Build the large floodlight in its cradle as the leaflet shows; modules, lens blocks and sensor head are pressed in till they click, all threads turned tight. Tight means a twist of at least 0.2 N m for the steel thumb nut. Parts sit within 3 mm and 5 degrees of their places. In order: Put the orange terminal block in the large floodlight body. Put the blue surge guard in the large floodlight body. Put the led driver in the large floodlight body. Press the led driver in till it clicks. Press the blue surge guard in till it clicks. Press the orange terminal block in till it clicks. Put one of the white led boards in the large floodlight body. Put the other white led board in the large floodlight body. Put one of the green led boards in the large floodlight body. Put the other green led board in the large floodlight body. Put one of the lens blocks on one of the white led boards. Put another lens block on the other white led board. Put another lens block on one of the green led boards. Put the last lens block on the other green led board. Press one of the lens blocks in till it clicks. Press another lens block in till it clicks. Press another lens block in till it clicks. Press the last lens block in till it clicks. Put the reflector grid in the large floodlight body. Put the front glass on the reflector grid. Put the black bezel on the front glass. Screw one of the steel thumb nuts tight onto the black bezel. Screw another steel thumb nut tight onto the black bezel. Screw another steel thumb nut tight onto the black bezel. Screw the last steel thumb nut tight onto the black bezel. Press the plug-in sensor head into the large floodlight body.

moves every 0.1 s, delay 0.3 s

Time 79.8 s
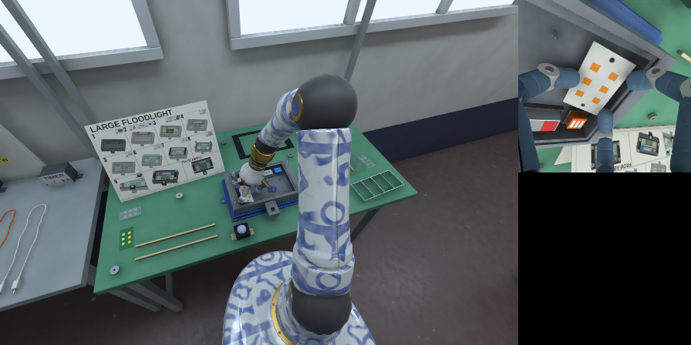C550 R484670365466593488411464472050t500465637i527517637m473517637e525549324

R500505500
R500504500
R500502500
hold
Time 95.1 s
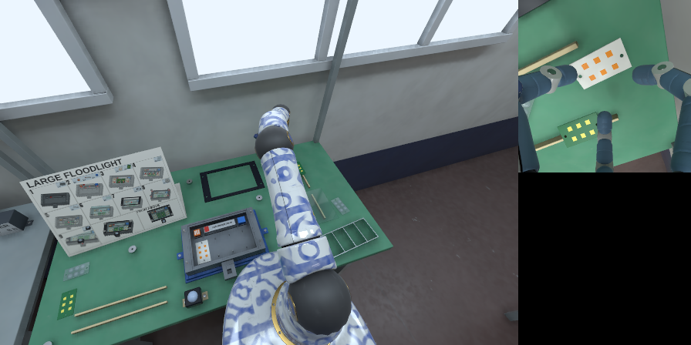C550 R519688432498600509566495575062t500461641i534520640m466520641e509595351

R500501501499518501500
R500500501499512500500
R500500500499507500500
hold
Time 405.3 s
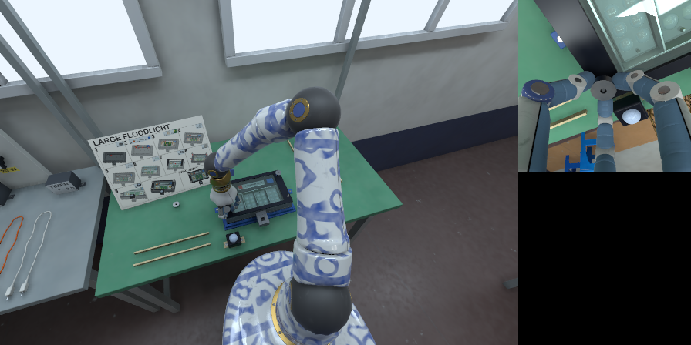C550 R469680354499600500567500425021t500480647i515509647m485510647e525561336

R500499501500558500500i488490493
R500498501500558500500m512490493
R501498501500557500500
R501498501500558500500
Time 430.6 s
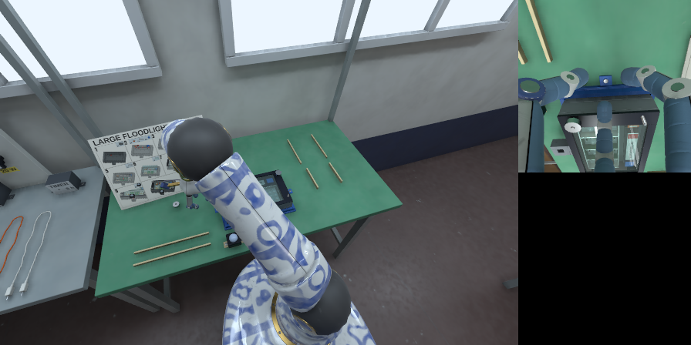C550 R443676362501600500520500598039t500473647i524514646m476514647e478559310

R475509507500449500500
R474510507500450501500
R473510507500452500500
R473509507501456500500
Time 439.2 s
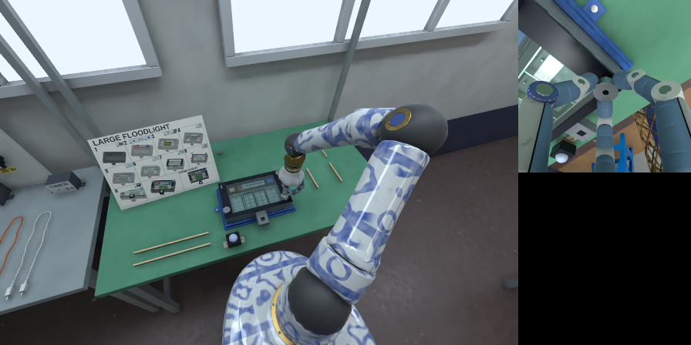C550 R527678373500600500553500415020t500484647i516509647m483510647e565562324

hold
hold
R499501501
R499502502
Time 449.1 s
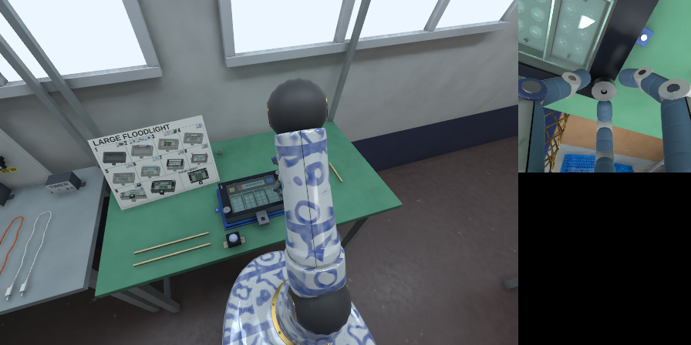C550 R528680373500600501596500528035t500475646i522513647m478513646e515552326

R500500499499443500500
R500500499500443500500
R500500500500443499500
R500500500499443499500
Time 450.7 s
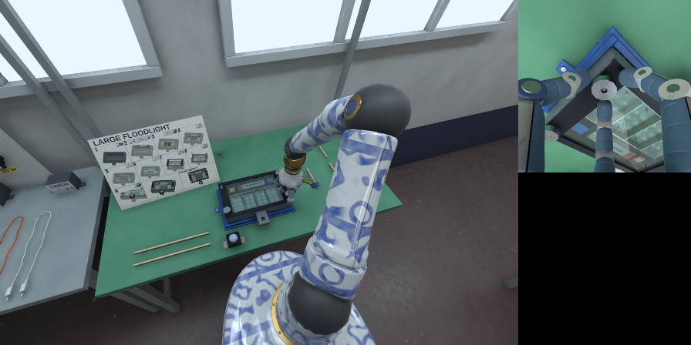C550 R528680373500600500420500440035t500475646i522513647m478513646e547554326

R500500500500489500500
R499500500500498500500
hold
R500500500500496500500t500502500i497498500m502499500
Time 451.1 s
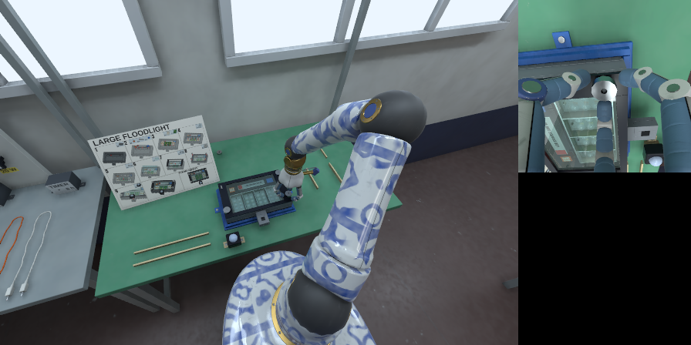C550 R528680373500600500469500405035t500475646i522513647m478513646e554557326

R500500500500476500500t500504500i495497500m504498500
R501500500500454500500t500504500
R502500500499444499500t500504500i495497499m504498500
R500500500500446499500t500504500i495497499m504498500
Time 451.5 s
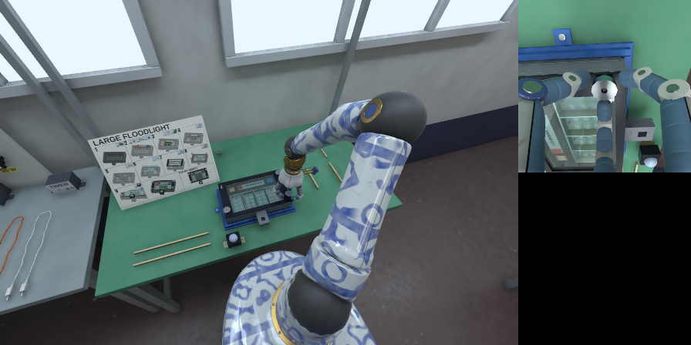C550 R528680373500600500477500403033t500476646i521512647m479512646e555557326

R500500500500466500500t500504500i498499500m504498500
R500500500500492501500t500499500i500499500m504497500
R500500500500523501500t500503499i496497498m504498498e496498500
R500500500500546500500t500507497i491494495m509495495
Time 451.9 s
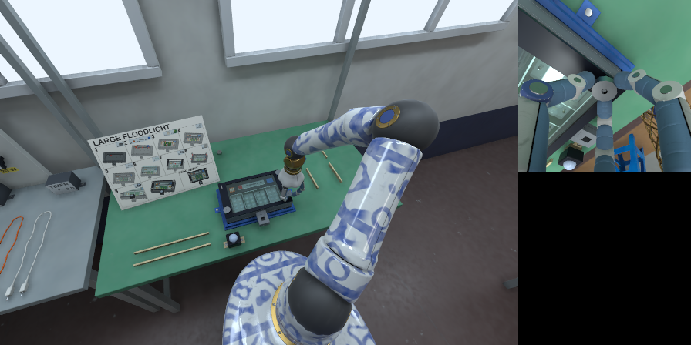C550 R528680373501600501551500414024t500480647i516510647m483510647e562561326

R499500500500556500500t500511495i486493493m512492493
R499499500501558500500t500511495i485494493m512491493
R500499500501558500500
R500499501500557500500i485495493
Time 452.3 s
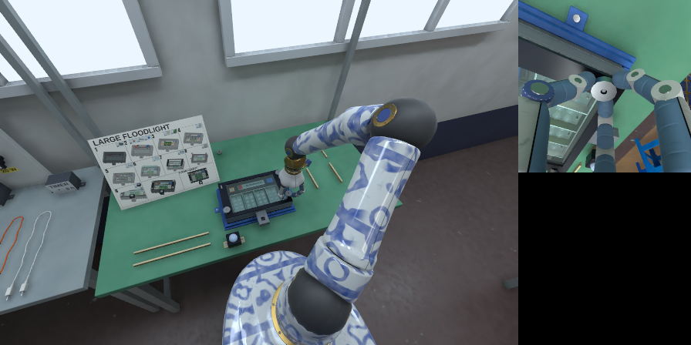C550 R528680373500600500512500401021t500481646i517508646m485510646e560560326

R500498501500558500500m512490493
R500498501501558500500t500509496
R500498501501558500500
R500498501501558501500
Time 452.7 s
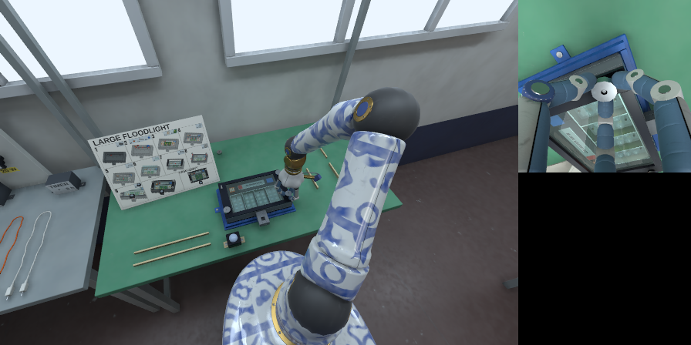C550 R528680373500600500431500427020t500482646i516508646m485510646e551555326

R500498502501558501500
R500498502500558500500
R500498502500558500500
R501498502501558500500i484496493m511490493
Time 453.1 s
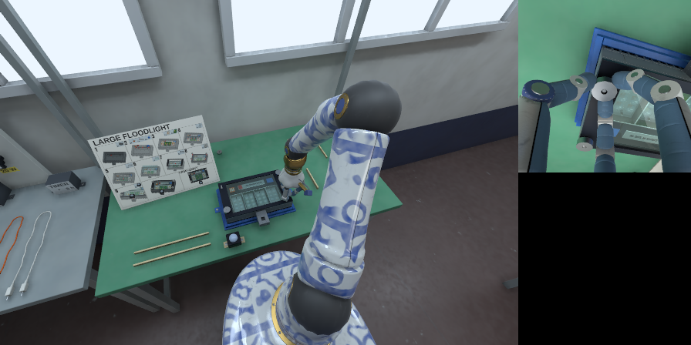C550 R528680372500600501400500507021t500482646i516508646m485510646e543552326

R501498501501558500500
R501498501501558501500
R501498501501558501500
R501498501500557500500
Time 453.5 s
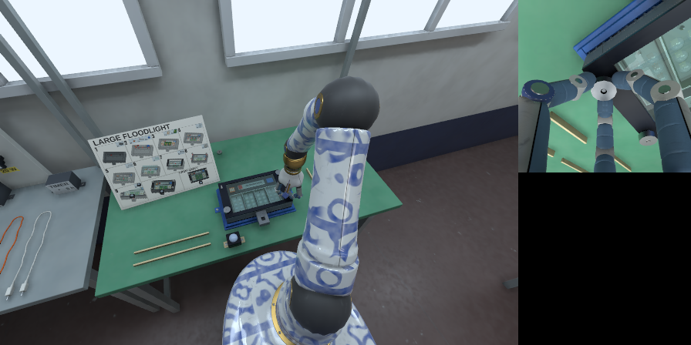C550 R528681373500600500441500581021t500481646i516508646m485509646e534551326

R501498501500558500500
R501498501501558501500
R501498500501558501500
R501498500500558500500t500511495i487496493m513492492
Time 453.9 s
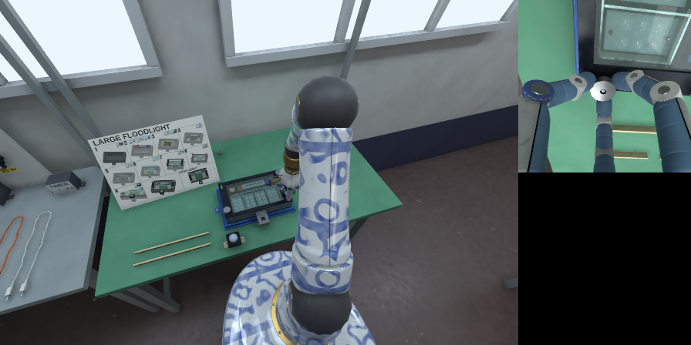C550 R528681373500600500524500597021t500481646i515508646m484509646e526551326

R500498500500557500500
R500497500501557500500
R500497500501557501500
R500497500501558501500t500510496i488495494m515492492
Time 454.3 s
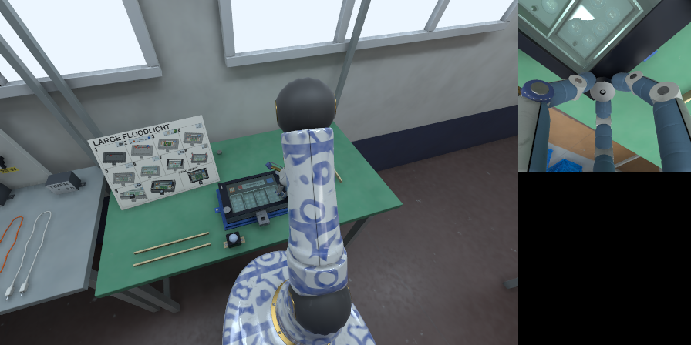C550 R528681373500600500590500543021t500481646i514509646m483508646e518552326

R500497500501558500500
R499497500500557500500e482504499
R499497501500558501500
R499498501501558501500
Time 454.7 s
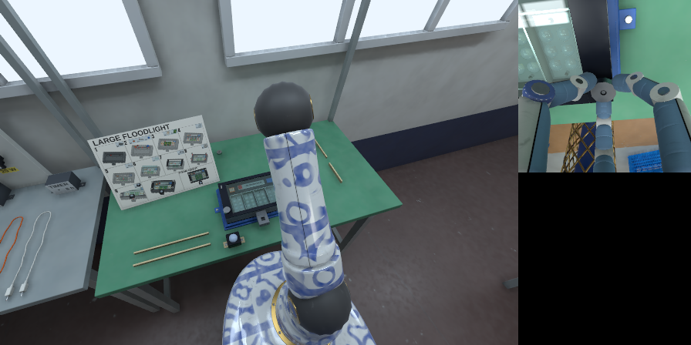C550 R528681373500600500591500458021t500482646i514510646m482509647e510553326

R499498501501558501500t500507496i487493492
R498497501501553501500
R498497501500533500500i485492492m514488491
R498497501500512500500
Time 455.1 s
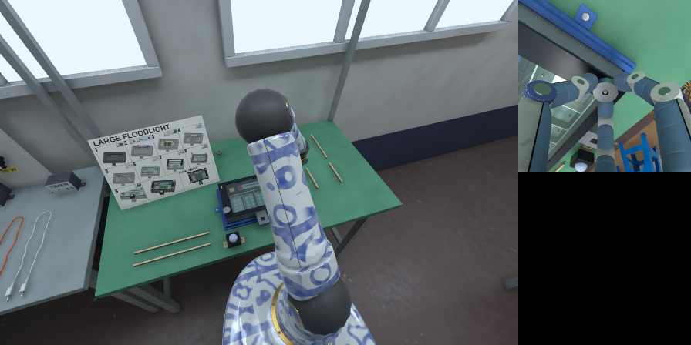C550 R528681373500600500526500403021t500484646i515511647m483511647e502556326

R499498501
Rt500506497i484494492m513488492
R500500500500500500500i483493491
hold
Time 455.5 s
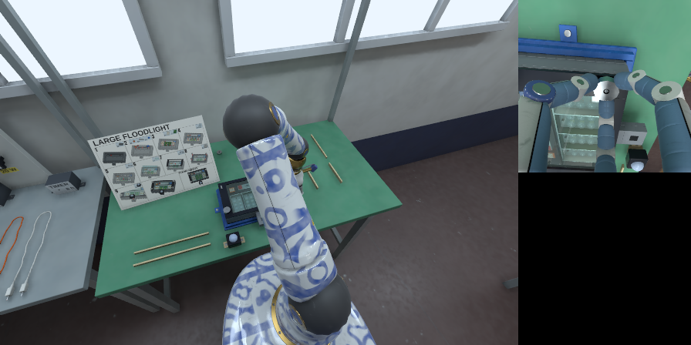C550 R528681373500600500484500401021t500484645i516510647m484512646e496559326

hold
hold
R500500500500500500500
hold
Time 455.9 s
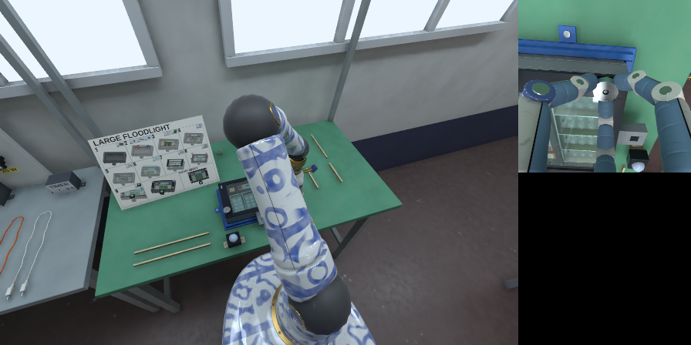C550 R528681373500600501484501401021t500483645i516510647m484511646e496559326

hold
Ri484494492m513489492
Rt500506498i485495493m512490493
R499499501500512500500t500503499i493497497m506495497
R498497502500535501500t500499500i500499500m501500500
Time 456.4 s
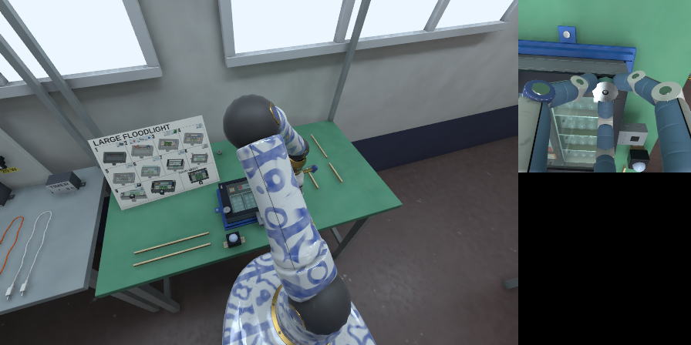C550 R528681372500600501483501401021t500483645i515510646m484511646e496559326

R498497502500520500500i501500500m499500500
R498498501499480500500t500498500i500500499m498500500
R500500499499451499500t500497500i498500498m497501500
R501500499499442499500t500496500i500500499m497502500
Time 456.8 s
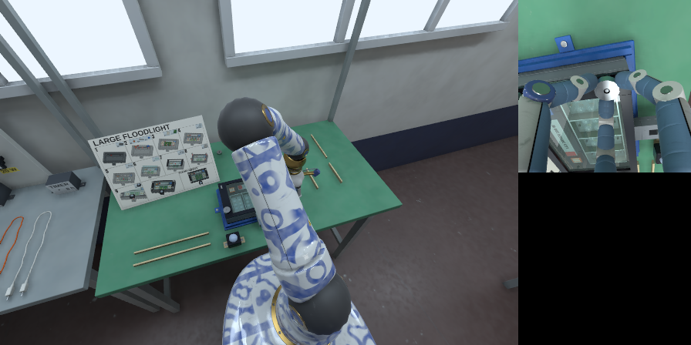C550 R528681373500600501456501410024t500483645i519511648m484512647e494560326

R500500499499442499500i501501499m497502500
R500500500499442499500
R500500500500443499500t500499500i502501500
R500500500500443500500t500498501i502500500m499500500
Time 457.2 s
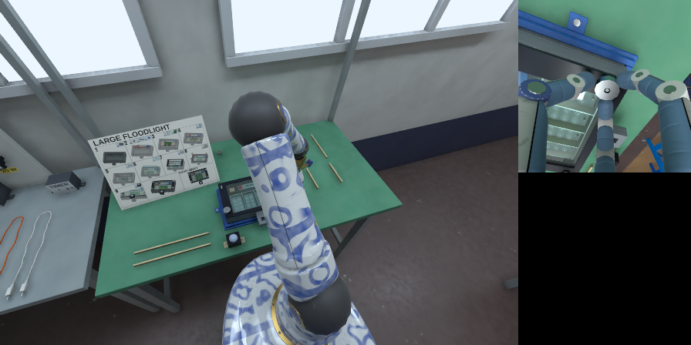C550 R528681373500600500524500403029t500479645i519512647m481512647e499557326

R501500499499443500500t500498501m499499500
R501500499499442499500t500498501
R500500500500443499500
R500500500500443499500t500499500
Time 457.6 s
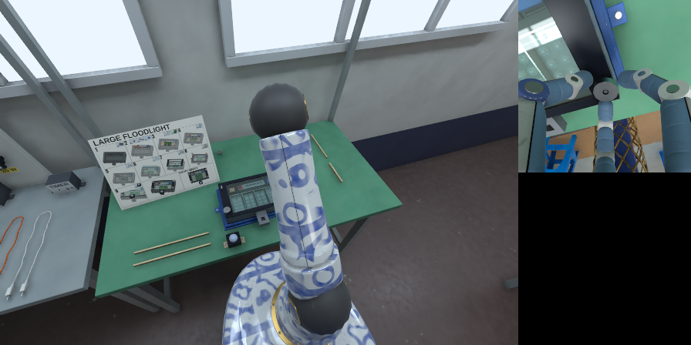C550 R528681373500600500590500456032t500477646i521513646m479513647e508554326

R500500500499443499500
R500500500499443500500
R500500500499443500500
R501500499499443499500
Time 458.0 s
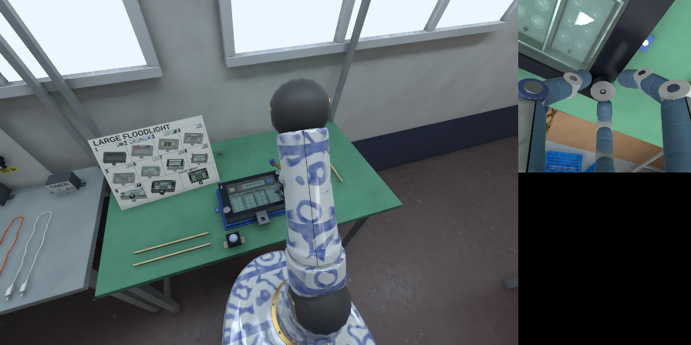C550 R528681373501600501591499540033t500476646i521513646m479512647e516552326

R500500499499443499500
R500500500499443500500
R501500500499443500500
R501500499500443500500
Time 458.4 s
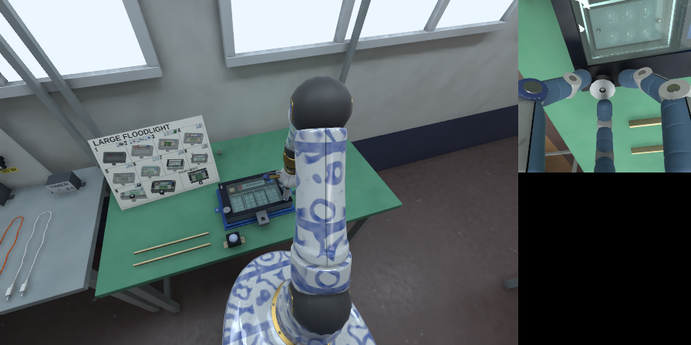C550 R528681373501600500528500596034t500475646i521513646m479512647e524551326

R500500499500443500500
R500500500499443499500
R500500500499442499500
R500500500500443500500
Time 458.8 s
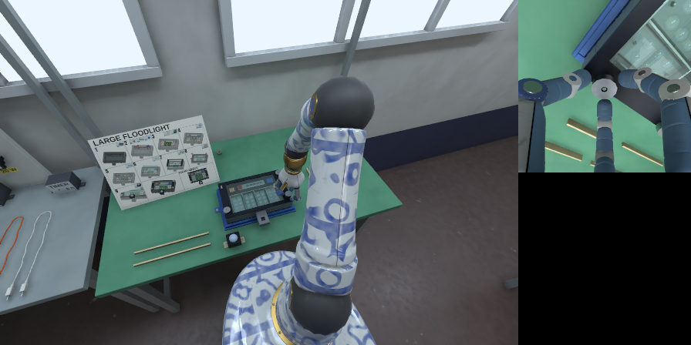C550 R528681373500600501445499583034t500475646i521513646m479512647e532551326

R500500499500443500500
R500500499499443499500
R500501500499443499500
R500500500500443500500
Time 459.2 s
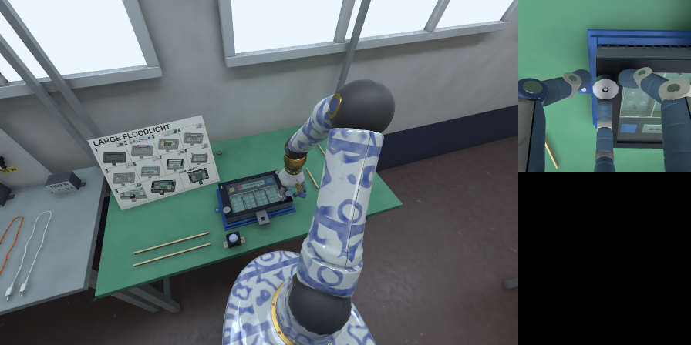C550 R528681373500600501401500511034t500475646i521513646m479512647e540552326

R500500500500443500500
R500500499499443500500
R500500500499458500500
R500500500500481500500
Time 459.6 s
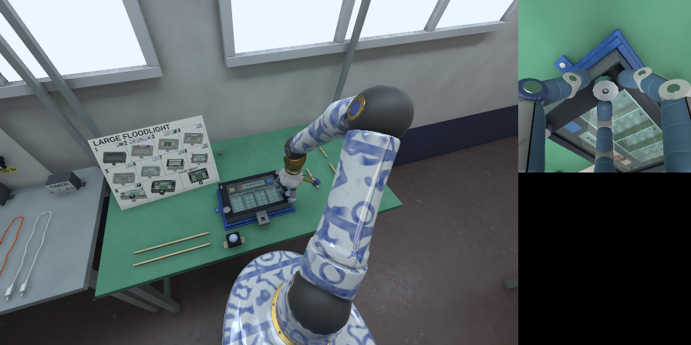C550 R528680373500600500428500431034t500475646i521513646m479512647e549554326

hold
hold
R500500500500497500500m501500500
R500500499500476500500t500505500i497497500m504497500
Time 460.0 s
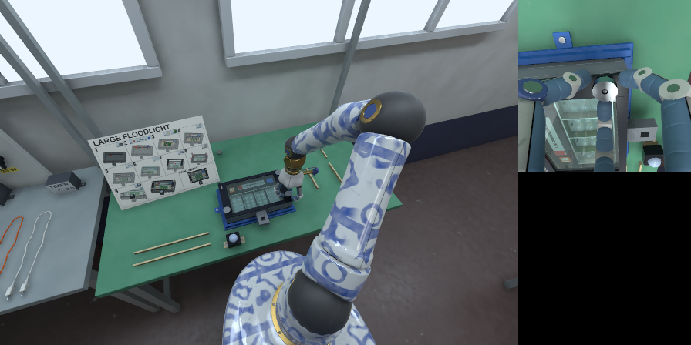C550 R528680373500600500470500405034t500475646i521513646m478512647e555557326

R500500499500454500500
R501501499499444500500i496498500m505497500
R501500500499446500500t500505500i496498500m505498500
R500500500500466500500t500501500i496498500m505498500
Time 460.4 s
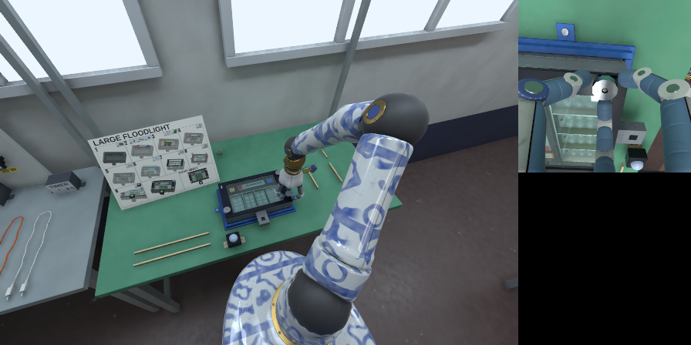C550 R528680373500600500495500400030t500478646i520512646m480511647e556558326

R500500500500492500500t500500499i496498500m501500500e505503500
R500500499500522500500t500503499i498499499m504498498
R500500500501546500500t500508497i493496496m508495496
R499500500501557500500t500512496i488494494m513492493
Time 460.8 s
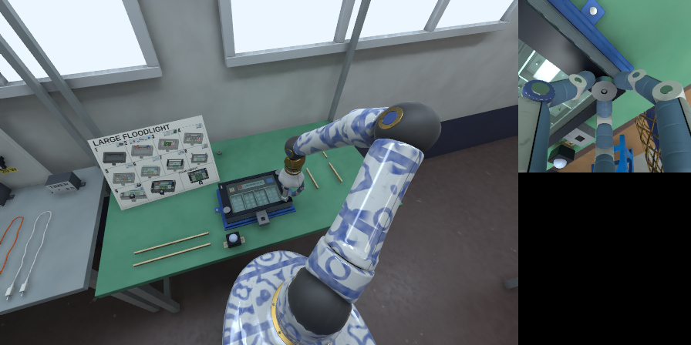C550 R528680373500600500554500416023t500480647i517510647m484509648e563562326

R500499501500558500500t500512495i486493493m514490492
R500499501500558500500i486493493
R500499501501558500500m512489493
R501499500501558500500m512488492
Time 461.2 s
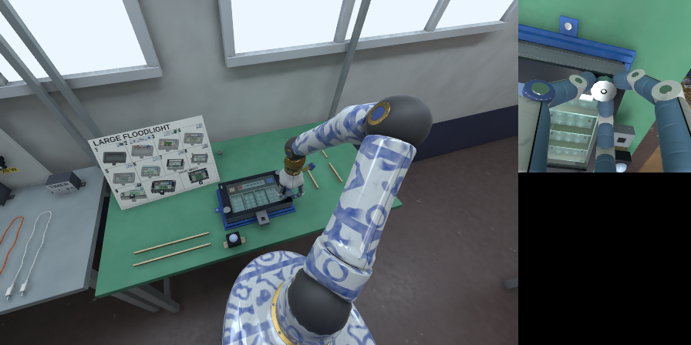C550 R528681373500600500489500401021t500481647i516509646m486510647e558559326

R501499501501558500500
R501499501500558500500
R501498501500557501500
R501498501501558501500
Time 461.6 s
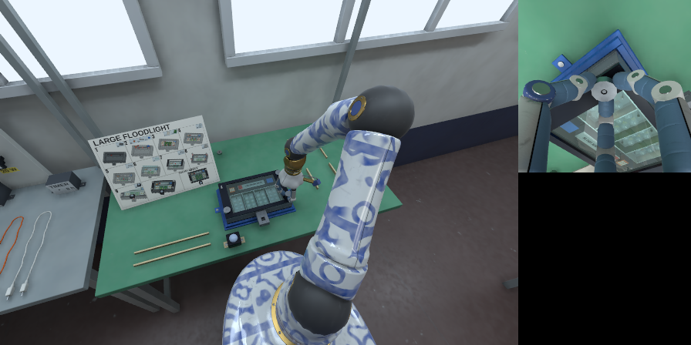C550 R528681373500600500416500445020t500482646i516509646m485510647e549555326

R501499501501557500500m511487492
R501498501500557500500
R501498501500557500500
R501498501501558500500
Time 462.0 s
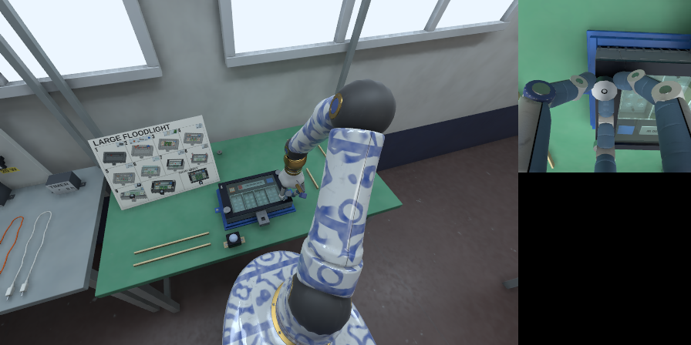C550 R528681373500600500404500529020t500482646i516509646m486510647e541552326

R501498501501558500500
R501498500501557501500i485494492m510488493
R501498500501557501500
R501498500500558501500
